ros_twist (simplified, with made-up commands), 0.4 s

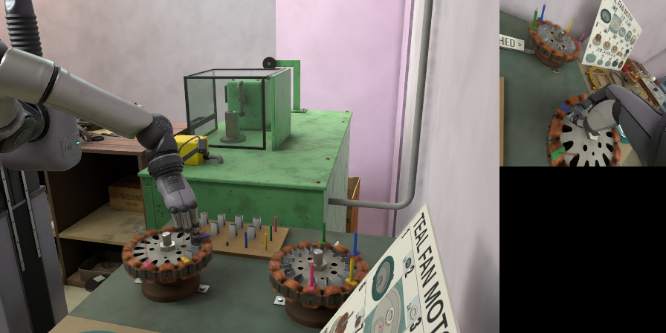R 507 -282 93, 13 12 -98, 47 -88 -5, 1, tips 12 29 104, 13 48 105, 6 37 59, -8 35 53. Base. Camera 712 -982 449, -13 94 -31, 99 13 -3

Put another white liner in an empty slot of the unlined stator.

twist: {linear: {x: -0.001, y: -0.001, z: -0.019}, angular: {x: 0.00, y: 0.00, z: 0.00}}
gripper: {position: 0.000}
thumb: {thumb_x: 0.000, thumb_y: 0.000, thumb_z: 0.000}
index: {index_x: 0.000, index_y: 0.000, index_z: 0.000}
middle: {middle_x: 0.000, middle_y: 0.000, middle_z: 0.000}
ring: {ring_x: 0.000, ring_y: 0.000, ring_z: 0.000}
cmd_vel: {linear: {x: 0.000, y: 0.000}, angular: {z: 0.000}}
